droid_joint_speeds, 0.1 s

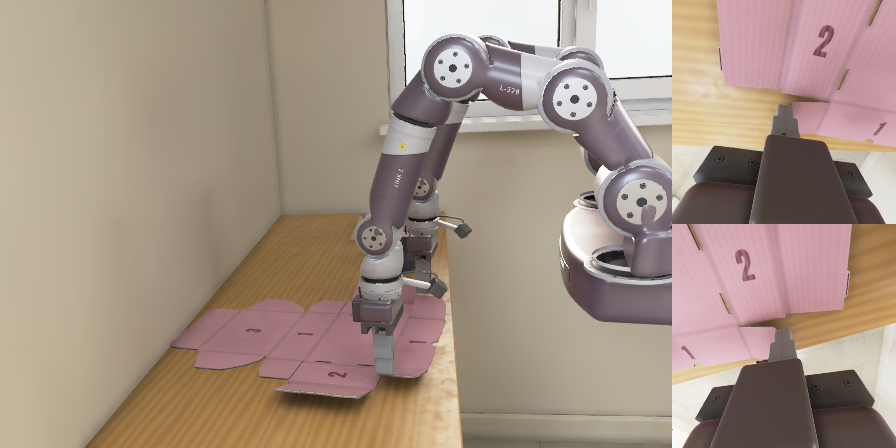R joints -1 26 40 93 -1 21 3, 420 -182 45, 1 -1 -100, -1 -100 1, 0. L joints 0 33 29 99 -1 19 1, 424 188 45, 0 0 -100, 0 -100 0, 0. Torso joints 750. Base. Camera 186 1190 554, 28 -93 -25, -96 -28 -6

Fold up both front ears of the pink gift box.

[0.06, 0.22, 0.09, -0.12, 0.00, -0.20, -0.07, 1.00, 0.07, 0.20, 0.08, -0.12, 0.01, -0.17, -0.08, 1.00, 0.002, 0.000, 0.000, 0.00]
